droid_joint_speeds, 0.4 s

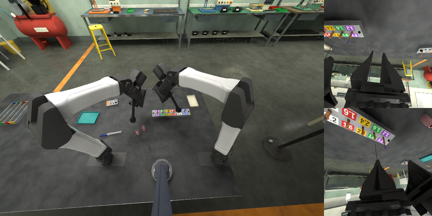R joints 45 14 87 50 90 0, 351 -5 140, 34 34 -88, -71 70 0, 1. L joints 35 -7 112 49 102 21, 327 135 126, 48 -8 -87, 19 98 1, 26. Head 0 52. Camera -85 0 638, 62 0 -79, 0 -100 0

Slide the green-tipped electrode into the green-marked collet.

[0.00, 0.00, 0.03, -0.08, 0.02, 0.00, 1.00, -0.01, 0.03, -0.02, 0.04, -0.04, 0.00, 0.66, 0.00, 0.00]
